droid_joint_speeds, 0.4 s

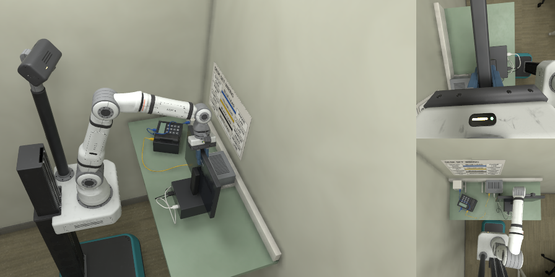R joints 6 11 95 -20 73 85, 538 -124 370, 0 -32 -95, -100 -7 2, 22. Torso joints 590. Base. Camera 187 -1031 1458, 27 66 -70, 96 -28 10

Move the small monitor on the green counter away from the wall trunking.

[-0.36, -0.21, 0.26, 0.01, 0.06, 0.35, 1.00, 0.000, 0.000, 0.000, 0.000]
